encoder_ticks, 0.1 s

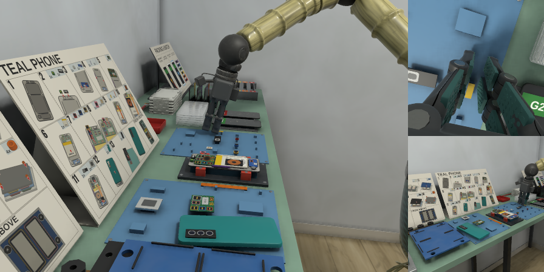R joints 133 24 49 108 -65 -54 46, 724 -19 29, 20 8 -98, 35 -94 0, 16. Torso joints 442. Camera 309 859 338, 42 -84 -34, -89 -46 4
3563,2319,2608,3279,1307,1431,2572,16,442

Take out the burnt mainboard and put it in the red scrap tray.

3565,2320,2609,3279,1309,1429,2570,16,442
